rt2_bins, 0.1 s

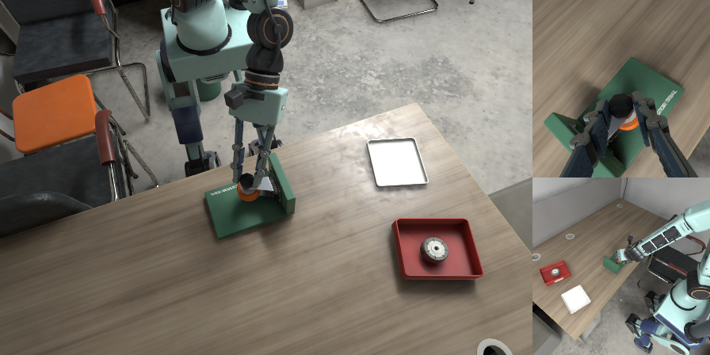R 470 18 103, 52 -33 -79, -54 -84 0, 30. Base. Camera 798 1 693, -47 8 -88, 25 97 -5

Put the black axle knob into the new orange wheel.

0 128 128 128 128 128 128 175 128 128 128
